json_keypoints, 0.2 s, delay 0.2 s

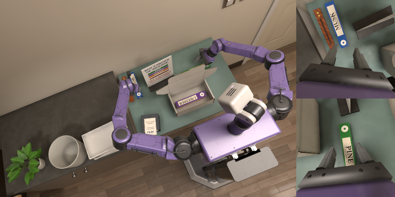R 583 -106 77, 1 63 -78, 100 0 1, 60. L 567 364 155, 25 -16 -96, -52 -86 1, 48. Base. Camera -43 282 1488, 36 2 -93, -36 -92 -16
{"right": {"points": [582.2, -181.9, 170.3, 543.0, -106.1, 76.9, 623.1, -106.5, 77.3]}, "left": {"points": [537.2, 383.5, 269.9, 549.5, 335.2, 155.5, 584.8, 393.7, 155.1]}, "base": [0.0, 0.0, 0.000]}

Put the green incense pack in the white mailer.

{"right": {"points": [582.7, -182.1, 170.2, 543.6, -106.4, 76.7, 623.7, -106.8, 77.1]}, "left": {"points": [572.4, 410.1, 217.7, 594.9, 371.0, 101.4, 608.0, 438.0, 101.4]}, "base": [0.2, 0.0, 0.000]}
